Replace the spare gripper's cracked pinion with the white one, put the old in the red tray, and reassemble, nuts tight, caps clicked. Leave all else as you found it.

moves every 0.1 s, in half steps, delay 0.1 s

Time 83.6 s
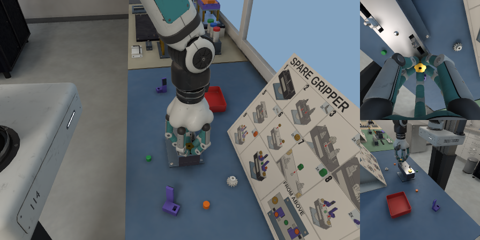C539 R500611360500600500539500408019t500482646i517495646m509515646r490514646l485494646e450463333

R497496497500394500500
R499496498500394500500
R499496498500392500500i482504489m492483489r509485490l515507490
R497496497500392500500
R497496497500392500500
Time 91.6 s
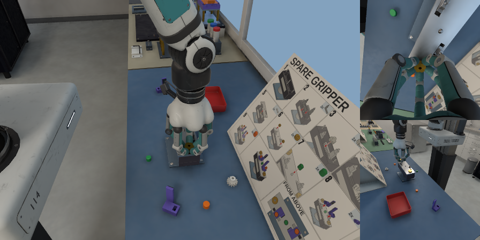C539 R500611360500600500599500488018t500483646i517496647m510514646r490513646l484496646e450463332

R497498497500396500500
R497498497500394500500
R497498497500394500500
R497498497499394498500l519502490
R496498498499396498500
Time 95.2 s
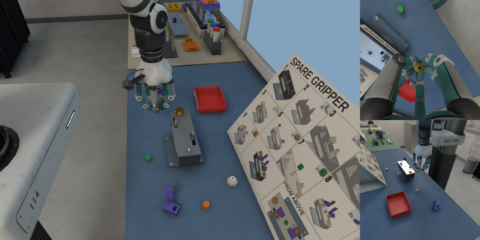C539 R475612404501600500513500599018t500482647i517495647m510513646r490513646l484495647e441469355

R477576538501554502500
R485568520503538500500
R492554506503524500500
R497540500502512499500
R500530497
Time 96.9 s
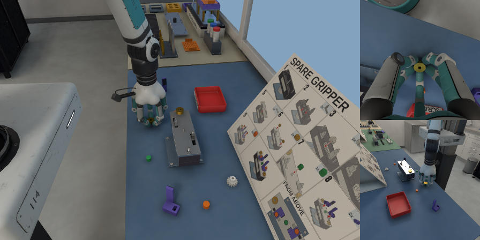C539 R470632412501600500549500587024t500479647i520494647m512515645r488515646l481494646e446480368

Rt500495500i505498500m503505501l495498500
R499496498r498503501
R499484498
R499470498500504500500t500501500
R500458497500514500500
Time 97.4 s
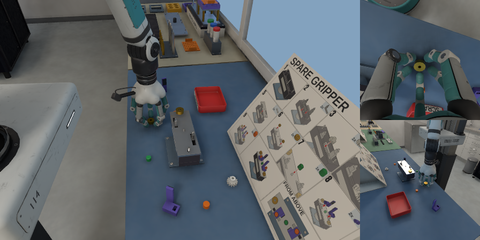C539 R470630412501600500549499587037t500473647i525492646m515521646r485521647l475492646e445478367

R502454496500530500500
R506452492501554502500
R512452490501576502500
R517454489500588500500
R518460487500592500500
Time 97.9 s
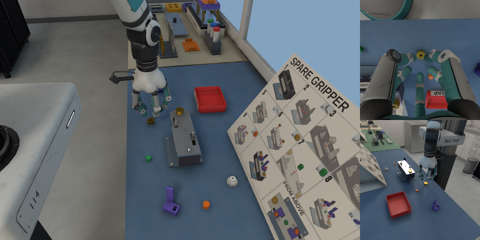C539 R472618410500600501583499556036t500474647i525492646m515521647r485521647l475492646e442471359

R518464487500594500500
R518466487500596500500
R521470488500596500500
R520472486500594500500
R520472486500594500500
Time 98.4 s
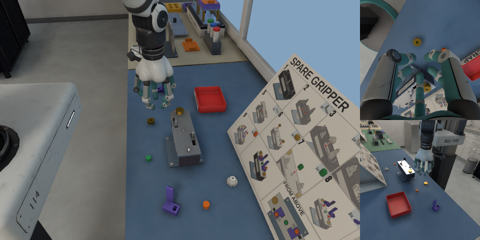C539 R478609408500600500596500472036t500474647i525492646m515521647r485521647l475492646e441468353

R521472485500594500500
R524474485500596500500
R524476485500596500500
R526476484502594499500
R527478483502592499500
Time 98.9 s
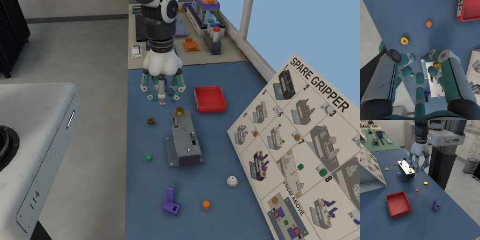C539 R484603404500600500539500408036t500474647i525492646m515521647r485521647l475492646e442465348

R529482481500586500500
R529484481500578500500
R526492484500562500500
R521500485500550500500
R517512489500544500500
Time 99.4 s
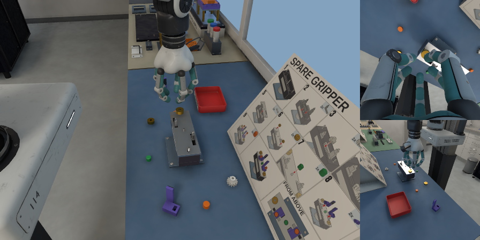C539 R492600400500600500471500404036t500474647i525492646m515521647r485521647l475492646e444465345

R511520491500538500500
R505524493500528500500
R500524497500516500500
R499514498502508499500
R499504498
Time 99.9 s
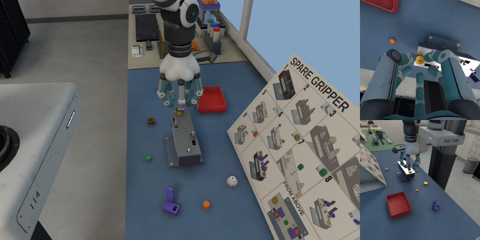C539 R494605399500600500446500416036t500474647i525492646m515521647r485521647l475492646e447467348

hold
hold
R499506498t500503500i497501500m499498500r502498500l503501500
R499514498t500503499i497501499m498497499r503497499l503501499
R497518497t500506498i492502497m495493497r506492497l508503497
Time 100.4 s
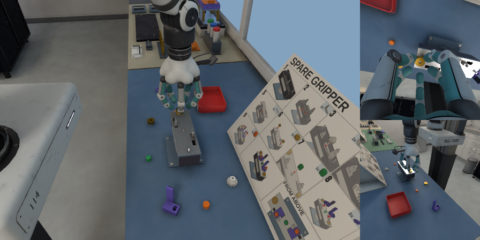C539 R494607399500600501446501416033t500476646i524492646m514520646r486520647l477492646e448468349

R497516497499502498500t500501500i499500500m499499500r500499500l501501500
R497516497t500502499i497501499m499498499r501498498l502501499
R499516498t500498501i502499502m502502502r498503501l498499502
hold
R499502498
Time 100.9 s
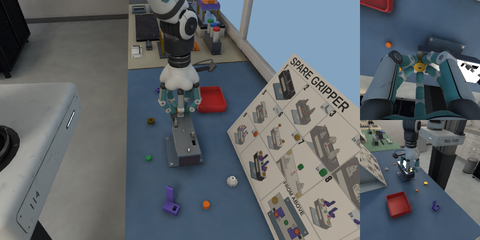C539 R494612399501600500445500416029t500477646i522493646m513518646r487518646l478493646e450470351

Rr499501501
hold
Rt500501500i498501500m499498500r500499500l502501500
R499498498500498500500t500504500i495502500m497496500r503496500l505502500
R497498497500496503500t500504500i495502500m496496500
R497498497501490502500t500504500i495502500m496495500r503496500l505502500
R499498498500478500500t500505500i494502500m496495500r503496500l505502500
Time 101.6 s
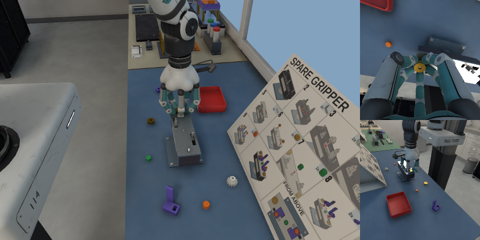C539 R494612399500600500448500414023t500480647i518494647m511515647r489515647l482494647e450470351

R499498498500444500500t500499500i499500499m500499499r503496500l501500499
R499500498500412500500t500504498i493502496m496493496r504495497l507503496
R497500497500396500500t500510494i484504490m491485489r509488491l516507490
R499498498500392500500t500516491i477506485m486479484r514482485l523510485
R499498498500392500500t500516490i476507484m486478483r514482485l523510484
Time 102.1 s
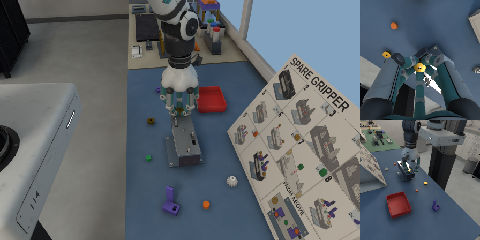C539 R494612399500600500522500402018t500482646i516495646m509514647r490513646l484493647e450470351

R499496498500392500500t500516491m486479484
R499496498500392500500i476506485l522511485
R499496498500392500500m487478484
R499496498500394500500
R497496497501394502500
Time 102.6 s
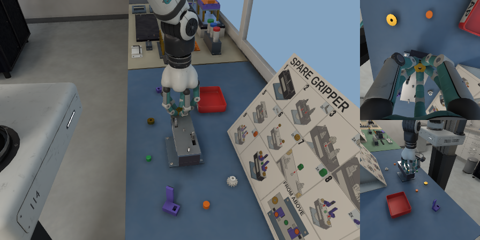C539 R494612399500600499594500465018t500483646i516495646m509514647r491513646l484494646e450470351

R497496497501392502500
R497496497500392500500
R497496497500392500500
R497496497500392500500
R497498497500392500500
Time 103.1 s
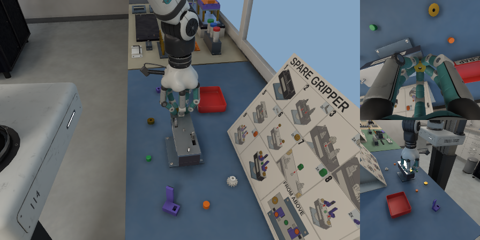C539 R494612399500600500581500559018t500483646i516495646m510514647r491513646l484494646e450470351

R497498497500392500500i476505484m487478484l521512485
R497496497500392500500
R497496497500392500500
R497498497500392500500
R497498497500392500500
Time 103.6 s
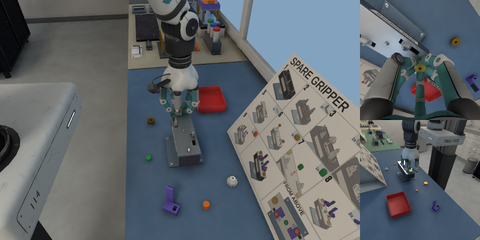C539 R494612399500600500494500600018t500483646i516495646m510514647r491514646l484495646e450470351

R497496497499392498500
R497498497499394498500
R497498497500394500500m488477484r512481485
R499496496500392500500
R499498496500392500500
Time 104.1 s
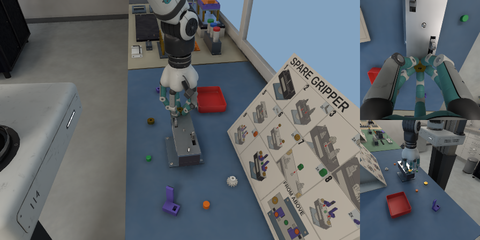C539 R494612399500600500413500550018t500483646i516495646m510514647r491514646l484495646e450470351

R499498496500392500500
R499496496500392500500
R499496496500392500500
R500498497500392500500
R500498497500420500500
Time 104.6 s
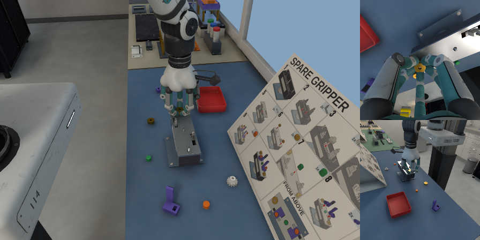C539 R494612399500600500411500454018t500483646i516495646m510514647r491513646l484495646e450470351

R499496498502462499500
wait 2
R500498497500502500500t500515492i478506486m487479485r511482487l521510486
R500496497t500507496i489503494m493489494r506491494l510505494
R500496497500504500500t500499500i499500500m500499500r500499500l501500500
R500496497500510500500i501500500m501500500r500501500l499500500
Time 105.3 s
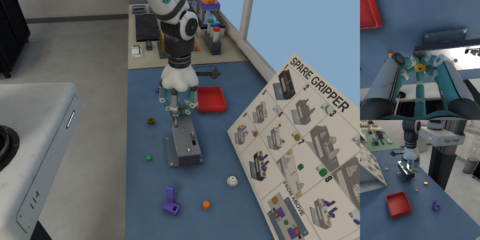C539 R494612399500600500420500440019t500482646i516495646m511514647r491514646l483494647e450470351

R500494497500520500500
R499488498500552500500t500500499i500500499m500500499r500500499l500500499
R499484498500586500500t500499499i501500499m501501499r499500499l500500499
R499488498502604499500t500496500i503499500m502503499r498501499l497499499
R499494498502608499500t500497500i503499500r498501499
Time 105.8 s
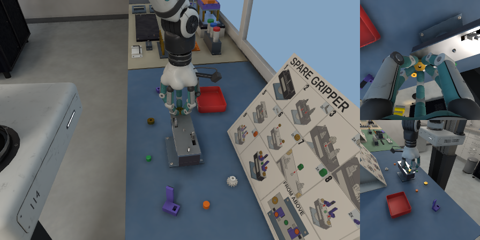C539 R494610399500600500401500484024t500480645i518494646m512515647r489516646l481494646e449469350

R497498497500608500500i503499500m502503500r498502500l497499500
R497498497500606500500t500500501i502499500
R499498498500606500500t500499501r499502501
R499498498500608500500r499501501
R499498498500608500500i501500500
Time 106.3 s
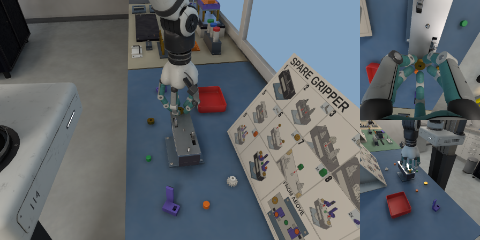C539 R494609399500600500432500574030t500477647i522493646m514519646r487518646l478493646e449469350

R499498498500606500500
R499498498500606500500
R497498497500608500500
R497498497500608500500
R499498498500606500500
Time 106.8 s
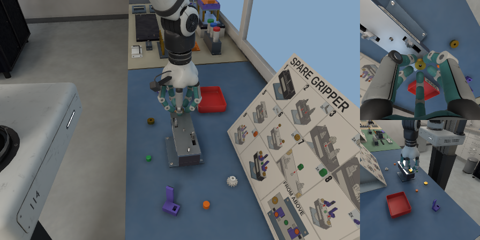C539 R494609398500600500525500597031t500477647i522493646m514519646r486519647l478493646e449469350

R499498498502606499500
R499498498502608499500
R497498497500608500500
R499498498500608500500
R499498498500606500500
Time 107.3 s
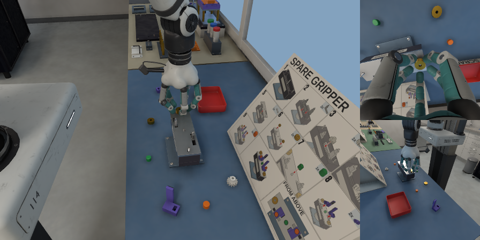C539 R494609398500600500595500532031t500477647i522493646m514519646r486519647l478493646e449469350

R499498498500606500500
R497498497502608499500
R497498497502608499500
R497496497500606500500
R499498498500606500500
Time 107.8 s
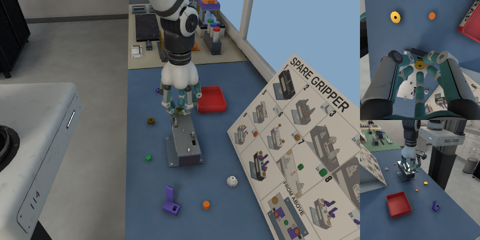C539 R494609398500600500579500438031t500477647i522493646m514519646r486519647l478493646e449469350

R499498498500608500500
R499498498502608499500
R499498498502606499500
R497500497500604500500
R497506497500598500500
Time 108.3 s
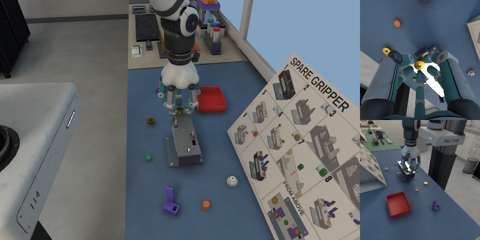C539 R494609399500600500492500400031t500477647i522493646m514519646r486519647l478493646e449469350

R499512498500584500500
R499510498500552500500
hold
hold
hold
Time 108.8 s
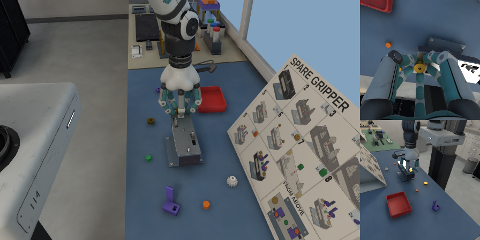C539 R494612399500600500445500416031t500477647i522493646m514519646r486519647l478493646e450470351

R496498498500498500500t500504500i497501500m498498500r502497500l502501500
R496498498500494500500t500505500i496501500m497497500r503496500l504501500
R499498498500488500500t500505500i496501500m497496500r503496500
R499498498502478499500t500505500i496501500m497496500r503495500l504501500
R497498497502446499500t500500499i496501500m497496500r502497500l504501500
R497498497500412500500t500499499i498501500m497496500r501499499l504501500
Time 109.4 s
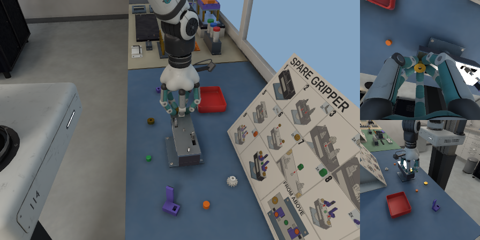C539 R494612399500600500457500410022t500482647i518494647m511515647r488515648l482494647e450470351

R499498498500396500500t500506497i494502497m497495497r505494496l505502497
R499498498500394500500t500512495i488504493m493490493r509489492l511504493
R499498498500392500500t500516492i482505488m490485488r513484488l516506489
R499498498500392500500t500515493i483505490
R497498497500392500500t500514493
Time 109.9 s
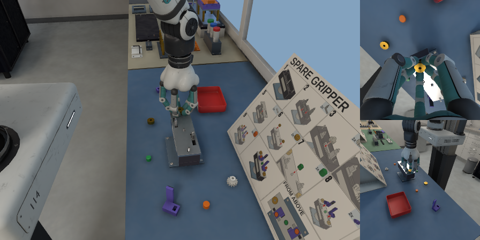C539 R494612399500600500550500413019t500483646i516495646m510514646r489514647l484495646e450470351

R497496497500392500500m491485490
R497496497500392500500
R499496498500392500500
R499496498500392500500
R497496497500392500500
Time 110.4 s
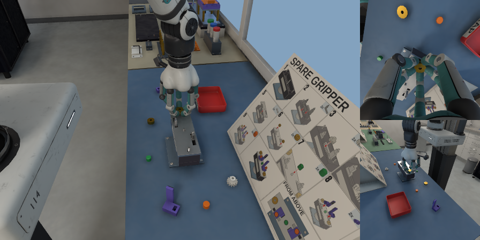C539 R494612399500600500600500494019t500483647i517495646m510514646r490514647l484495646e450470351

R497496497500394500500
R499496498500394500500
R499496498500392500500
R497496497500392500500
R497496497500392500500
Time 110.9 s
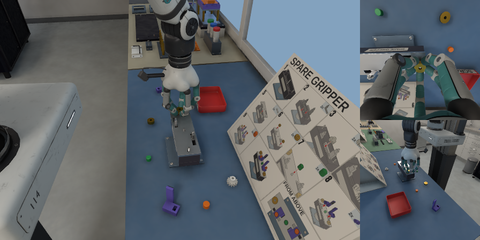C539 R494612399500600500559500580019t500483646i517495646m510514646r490514647l484495645e450470351

R497496497500392500500
R497496497500392500500
R497496497500392500500r511484489l515503491
R497496497500392500500
R497496497500392500500
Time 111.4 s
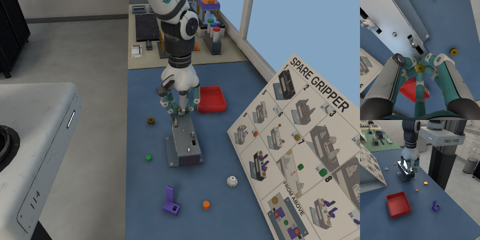C539 R494612399500600500465500594019t500483646i516495646m510514646r489514647l484495646e450470351

R497496497500392500500
R497496497500392500500
R497496497500394500500
R497496497500394500500
R497496497500392500500
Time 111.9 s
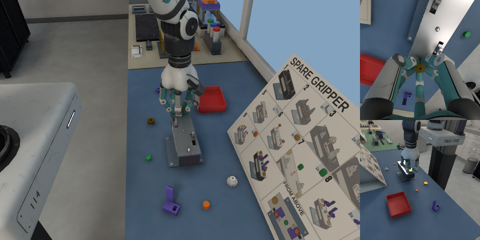C539 R494612399500600500402500522019t500483647i516495646m510514646r489514647l484495646e450470351

R497496497500392500500
R497496497500392500500
R497496497500420500500
R497496497500462500500
hold
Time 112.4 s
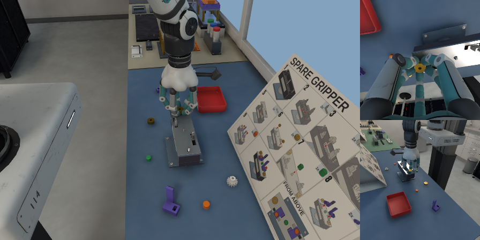C539 R494611399500600500419500441019t500483647i516495646m510514646r489514647l484495646e450470351

hold
Rt500513493i485505491m492485490r511485490l515505492
R497496497500502500500t500506497i493503496m496493496r506493496l507502496
R497496497500506500500t500499500i499500500m499500500r500499500l501500500
R497494497500510500500i501500500m500501500r500501500l499500500
R499492498500518500500m500501500r499501500
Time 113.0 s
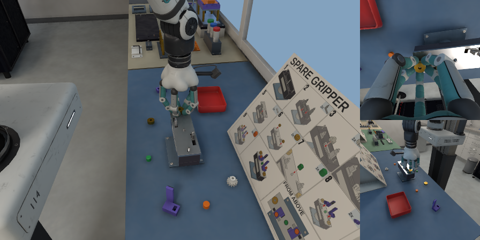C539 R494611399500600500418500442021t500481647i518494647m510515647r489515647l483494646e449470351

R499488498500552500500t500500499i500500499m501501499l500500499
R499484498500586500500t500499499i501500499r499501499l499499499
R499488498502604499500t500496499i504499499m502503499r498503499l497498499
R499494498502606499500t500496500i503499500m502503500
R499498498500608500500
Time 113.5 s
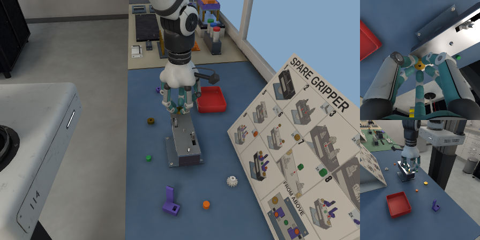C539 R494609399500600500400500504026t500478646i520493645m512517645r487517646l480493645e449469349

R499498498500608500500i501500501m502502501l499500501
R499498498500606500500i501500501m501501501l499500501
R497498497500606500500
R497498497500608500500
R499498498500608500500
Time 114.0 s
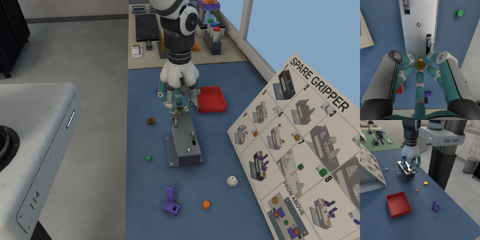C539 R494609398500600500448500586031t500476646i522493647m514519647r486518646l478493646e449469350

R499498498502606499500
R499498498502606499500
R497498497500608500500
R499498498501608502500
R499498498500606500500
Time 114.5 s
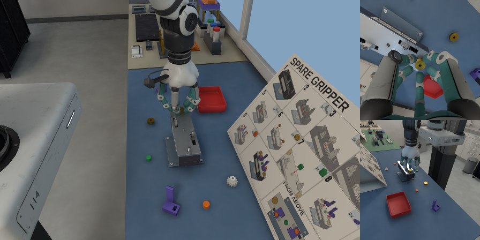C539 R494609399500600500543500590031t500476646i522493647m514519647r486518646l478493646e449469350

R499498498500606500500
R497498497500608500500
R497498497502608499500
R499498498502606499500
R499498498500606500500
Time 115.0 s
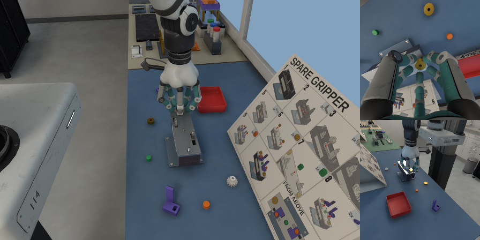C539 R494609399500600500599500513031t500476646i522493647m514519647r486518646l478493646e449469350

R499498498500608500500
R499498498500608500500
R497498497502606499500
R497498497502606499500
R497498497500608500500
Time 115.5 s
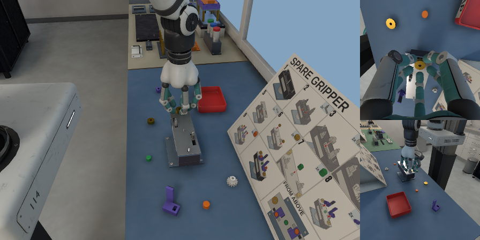C539 R494609399500600500566500425031t500476646i522493647m514519647r486518646l478493646e449469350

R499498498500608500500
R499498498500608500500
R499498498502606499500
R499506498502598499500
R497512497500584500500
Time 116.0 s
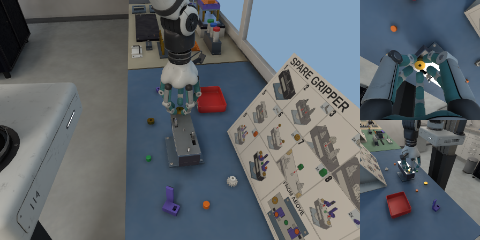C539 R494609399500600500473500404031t500476646i522493647m514519647r486518646l478493646e449469350

R499510498500550500500
R499502498500518500500
hold
R497498497
Rt500502500i498501500m499498500r501499500l501501500
R499500498500498500500t500505500i495502500m497496500r503497500l504502500
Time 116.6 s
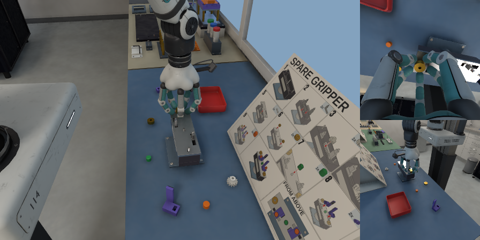C539 R494611399500600500445500416031t500476646i522493647m513519647r486518646l478493646e450470351

R499500498500494500500m497496500
R499498498500488500500t500505500i495502500m497495500r503496500l505501500
R497498497502478499500t500505500i495502500m497495500r503496500l505501500
R497498497502446499500t500500499i499500499m500499499r503496500l501500500
R497498497500412500500t500503498i494501497m496495497r503497498l505502497
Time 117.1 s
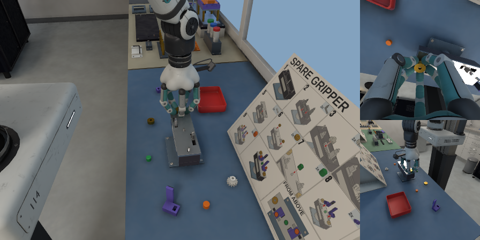C539 R494611399500600500457500409021t500482647i517495648m511515648r489515647l482494647e450470351

R497498497500396500500t500509495i487503493m492489493r507492494l511505493
R499498498500392500500t500513493i481505489m489485489r510487489l517507489
R499496498500392500500t500513493i480505488m489484489r511487489l517507489
R497496497500392500500m489485489r511487490
R497496497500392500500i481504489l517506490
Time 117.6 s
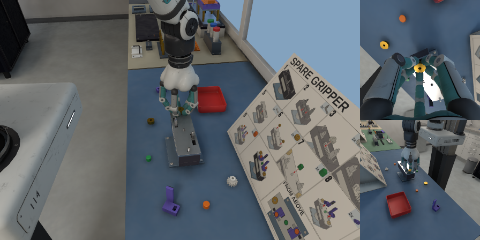C539 R494612399500600500550500413018t500483646i517496647m510514646r489513646l483494646e450470351

R497496497500392500500i481503489
R497496497500394500500r511488491
R497496497500394500500
R497496497500392500500
R497496497500392500500
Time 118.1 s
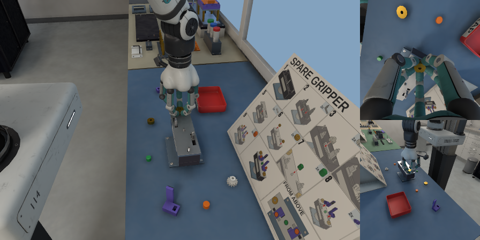C539 R494612399500600500600500494018t500483646i517496647m510514647r490513646l483494646e450470351

R497496497500392500500
R497496497499392498500
R497496497499392498500
R497496497500392500500
R497496497500392500500i480502488r512488490
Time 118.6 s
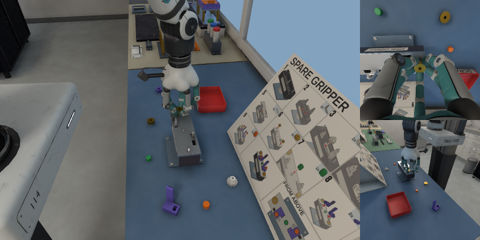C539 R494611399500600500559500581018t500483646i516496646m510514647r490513646l483495646e450470351

R497496497500392500500
R497496497500392500500
R497496497500392500500
R497496497499392498500
R497496497499392498500
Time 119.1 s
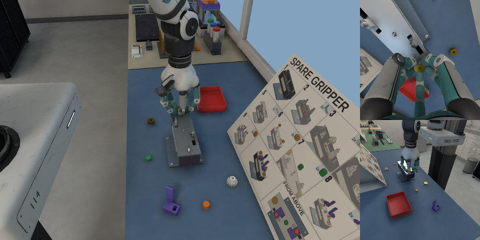C539 R494611399500600500465500594018t500483646i516496646m510514646r490514646l483495646e450470351

R499496498500394500500i481501489l517505490
R500496497500394500500
R499496496500392500500
R497496497500392500500
R499496498500392500500
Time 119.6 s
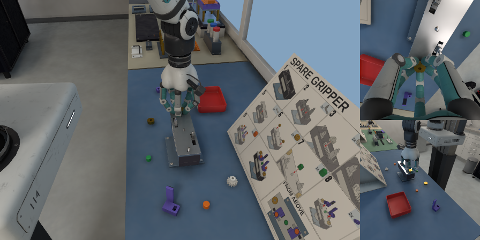C539 R494611399500600500402500522018t500483646i516495646m510513646r490514646l483494646e450470351

R499496498502392499500
R499494498502392499500
R499496498500420500500
R499496498500462500500
hold
